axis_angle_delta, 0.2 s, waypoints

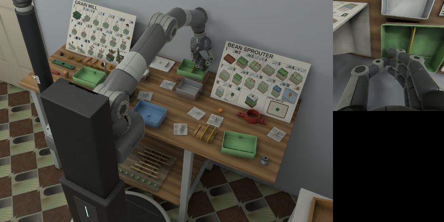R 818 -59 94, 7 -21 -98, -10 97 -22, 0, tips 0 -13 176, 30 5 178, 0 8 177, -30 8 177. Base. Camera -669 -622 1282, 63 33 -70, 48 -87 2

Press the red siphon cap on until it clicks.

position: -0.1 -0.1 1.2; thumb: 0.0 0.1 -0.1; index: 0.0 0.0 0.0; middle: 0.0 0.1 0.1; ring: 0.0 0.0 0.0
base: 0.0 0.0 0.0
